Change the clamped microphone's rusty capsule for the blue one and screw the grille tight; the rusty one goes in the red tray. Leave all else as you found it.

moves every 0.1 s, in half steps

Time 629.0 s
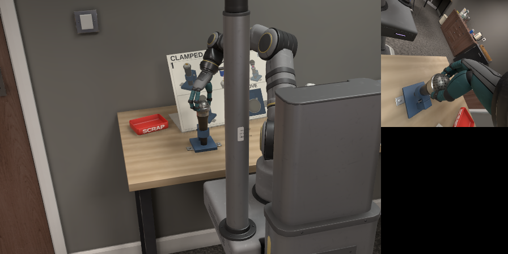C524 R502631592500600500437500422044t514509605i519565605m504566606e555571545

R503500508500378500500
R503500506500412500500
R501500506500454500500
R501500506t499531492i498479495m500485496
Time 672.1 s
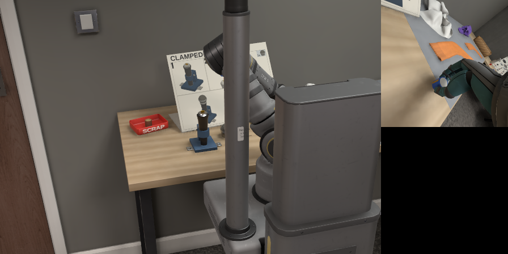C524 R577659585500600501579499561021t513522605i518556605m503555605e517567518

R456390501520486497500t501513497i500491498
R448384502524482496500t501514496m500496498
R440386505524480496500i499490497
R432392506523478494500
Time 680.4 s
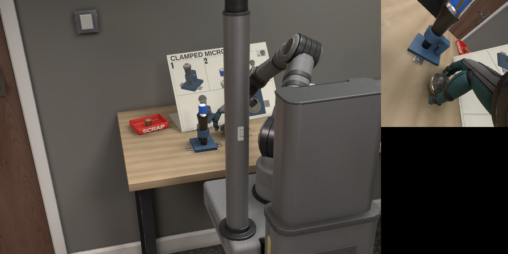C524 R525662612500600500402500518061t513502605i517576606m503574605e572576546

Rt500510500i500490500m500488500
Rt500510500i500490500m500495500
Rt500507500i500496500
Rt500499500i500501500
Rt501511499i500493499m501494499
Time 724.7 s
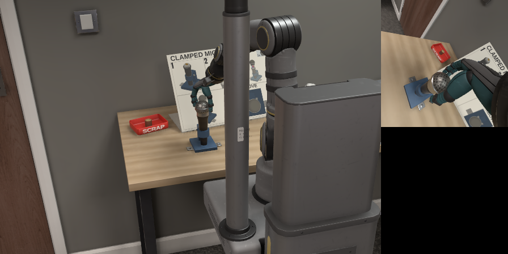C524 R503631592501600499429501570061t512502604i518576605m504576605e549555508

R498498502502456502500
R500500500500484502500
hold
hold
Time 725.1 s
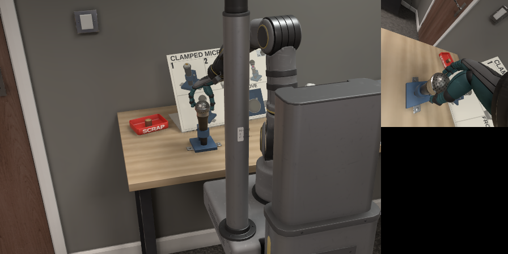C524 R503631592500600500416500555061t512502604i518576605m504576605e549555512

Rt500502500i500498500m499498500
Rt500508500i500493500m499493500
Rt500512500i500488500m500488500
Rt500512500i500488500m500488500
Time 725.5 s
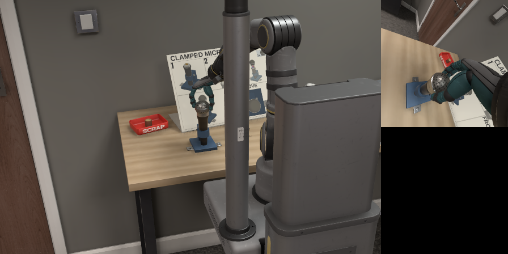C524 R503631592500600500417500555048t512509605i518569605m503570605e550555512

Rt501505500i500497500m501500500
Rt502518498i499489499m500498499
Rt503531493i499482497m500493498
Rt503533491i499479495m500491497
Rt503534490i499475494m500488497
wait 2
R500500502500510500500
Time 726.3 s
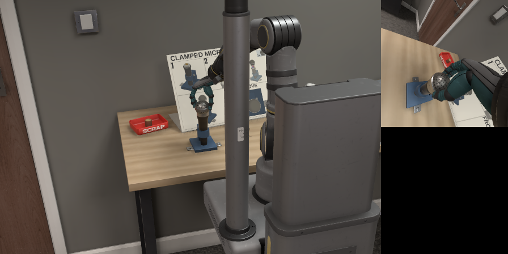C524 R503631592500600500416500555044t512511605i518568605m503567605e550555512

R500500502500520500500
R500500502500528500500
R500498502500532500500t506535490
R502498502500524500500
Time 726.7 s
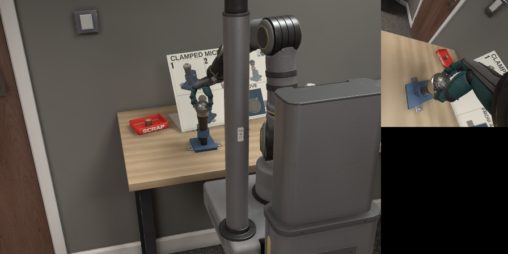C524 R502631592500600499425500566044t507511604i519567605m503567605e549555509

R503498504t510534490i498477495
R503500504502506500500t512532491i498479495m500489498
Rt513531492i498480496
Rt514530492i498481496m500490498
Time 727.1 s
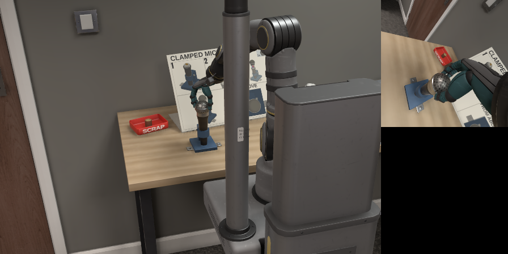C524 R502631592500600500428500569044t506511604i519567605m503568605e549555508

R503498504500504500500t514529493
R503500504500516500500
R502500502500532500500t514530492
R502500502500544500500t515530492
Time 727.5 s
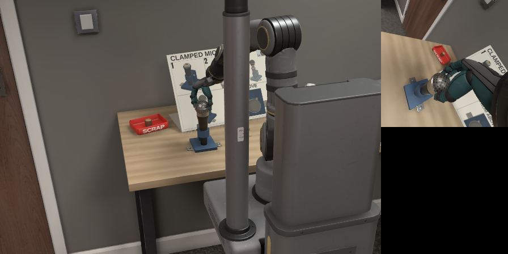C524 R502631592500600500433500574044t506511604i521567605m504568605e548555507

R502500502500548500500t517530492i496481496
R502498502500546500500
R500498500500542500500t520530492m500492498
R497498496500534500500t520528493i497481496m500495499
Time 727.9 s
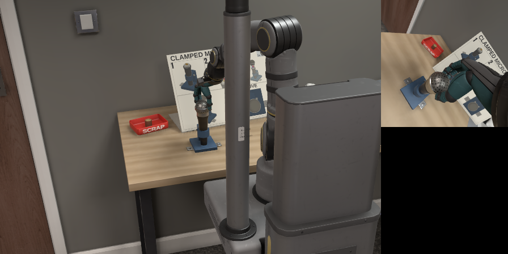C524 R503631593500600500454500589041t505512604i519567605m503564604e548554505

R495498497500526500500t520526494i497482496
R493498495500520500500t520525495i497483497m500497500
R495500497500516500500t517525495i498483497
R498500498500514500500t517528493i498482496m500494499
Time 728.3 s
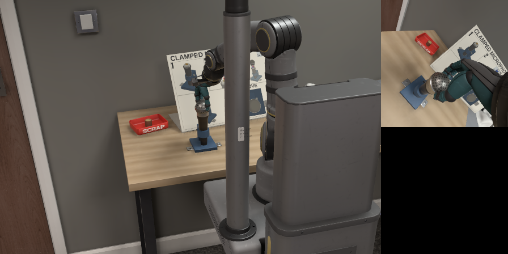C524 R503631592500600500465500594043t508511604i518567605m503566605e547554504

R498500498498514500500t518529492i498481496
R498500498498522500500t519531491i498480495m500493498
R498500498498530500500t519533490i498478495m500492498
R498498498500536500500t519534490
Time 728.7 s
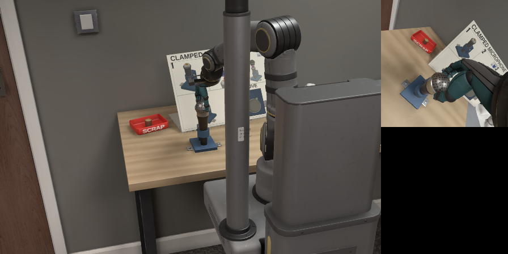C524 R503631592500600500474500597044t508511604i518567605m503566605e547554504

R500498500500538500500t520535489i498477495m500491498
R500498500500534500500
R496498499500526500500t520534490i498478495m500493499
R492498499500520500500t519531491i498479495m500496499
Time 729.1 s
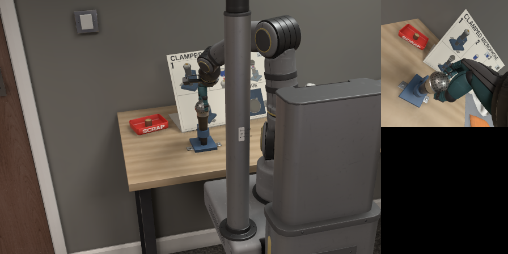C524 R504631592500600500492500600041t508512604i518567605m502564604e547554505

R492498499500516500500t518529492i498482496
R492498499500516500500t518527494i498483497m500498500
R492498499500516500500t518525494
R492498499500522500500t518524495i498484497
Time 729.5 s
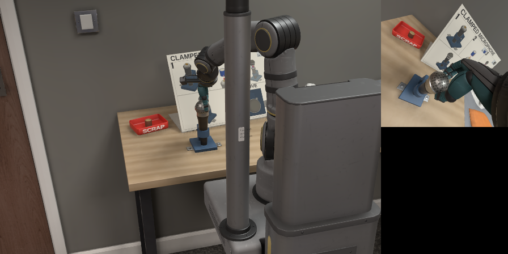C524 R504631592500600500500500600041t506512604i517567605m502564605e547554506

R492498499500530500500t518523495
R492498499500536500500t518524495
R492498499500538500500
R490498500500538500500t510521497i501485498m502496499
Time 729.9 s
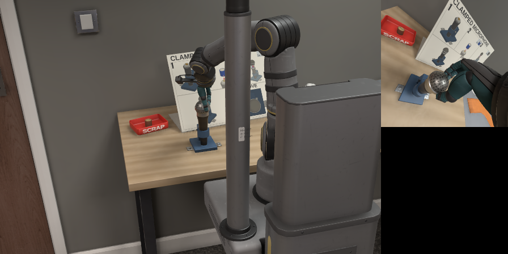C524 R504631592500600500517500598038t504514603i515566605m502563605e547555508

R486498502500538500500
R486498502500538500500t511517497i502487498m501499499
R488498502500536500500t514514499i500489499
R488498502498536500500t517511500i500491499
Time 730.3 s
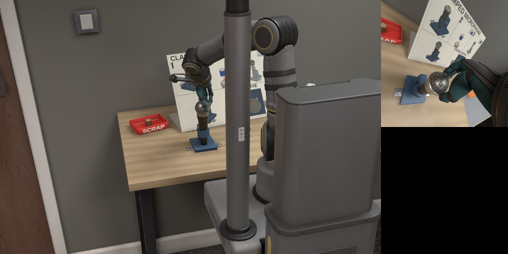C524 R504631592500600501538499592035t497516602i518565605m503563604e547556514

R488498502498536500500t519511500m500499500
R488498502498536500500t516514500i499487498m500495500
R492498501500536500500t513517499i499486498
R492498501500536500500t514521497i499484497m500493499
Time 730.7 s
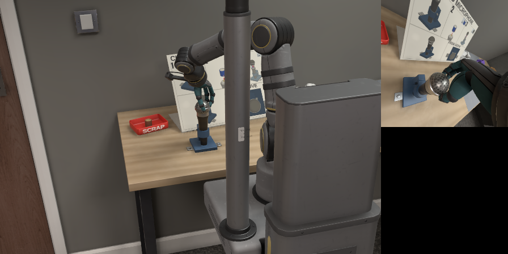C524 R504631592500600500557500582037t497515602i519566606m503563605e546557520

R492500501500538500500t516518498i499485497
R492498501498538500500t517515500i498487498m500494499
R492498501498538500500t519511501i497489499m500495499
R492498501498538500500t521508502i497491499m500496499e490518540
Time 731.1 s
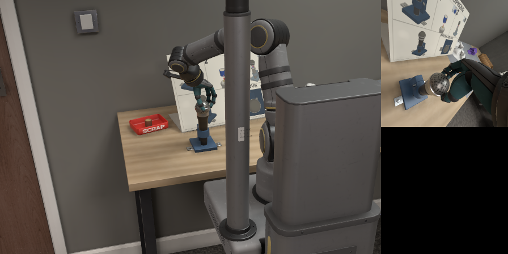C524 R504631592500600500573500568033t494518601i519565606m503563605e544559525

R490498502500536500500t519505502i498492499m500498500e490520540
R490498503500536500500t518502502i500494499
R491498505500536500500t518501503m500499500
R491500505498538500500t518500503i499495499
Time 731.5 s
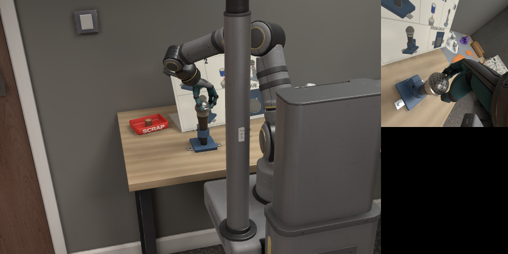C524 R504631592500600501586500551034t494518601i519565606m503563606e543562531

R491500505498538500500m500499500
R495500505498528500500t512506501i499494499
R496500503t510512500i499491499m501495499
Rt510520498i499487498m501493498
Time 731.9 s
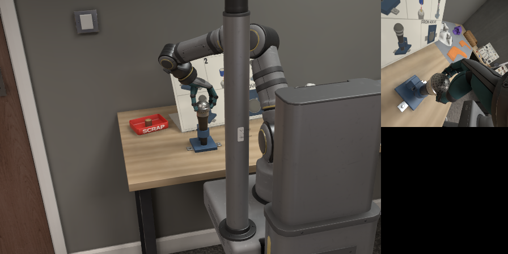C524 R503631592500600500593500536043t502511604i518567606m503566606e540565535

Rt507531493i499481496m501489497
Rt507538489i499475494m501486496
R500500502500500500500t507537489
hold
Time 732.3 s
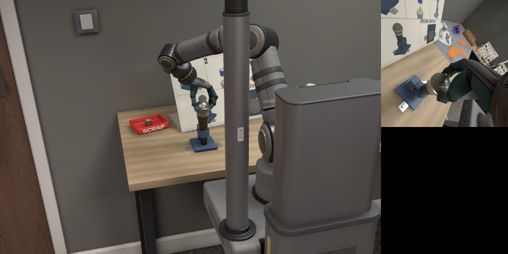C524 R503631592500600500594500535041t501513603i520566606m504566606e540565535

Rt507535490
hold
Rt506533490i498477494
Rt502517497i499489498m500493498
Rt501500500i500501500m500500501
R500500502498494500500t500499500m500501500
R500500500498488500500t500499500i500502500m500502500
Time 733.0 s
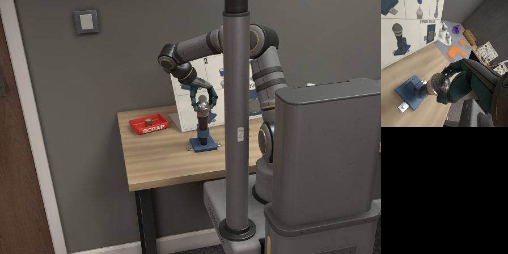C524 R503631592500600501594500535045t500510603i520568606m503567606e540565535

R500500500498462500500t500499500i500502500m500502499
R500500500500428500500t500498500i500503500m500503500
R502498500500400500500t506491500i499508499m500508499
R502498500500386500500t510490501i499509500m500509500
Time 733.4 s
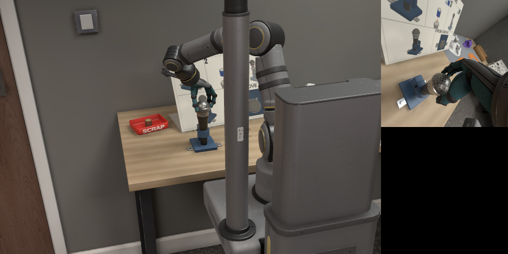C524 R502631592500600500575500566053t501507603i520572606m503572606e544560527

R502498500500382500500t509494501i499505500m500505500
R502500500498382500500t506499501i499500500m500501500
R502500500498390500500
R502500500500398502500t502502500
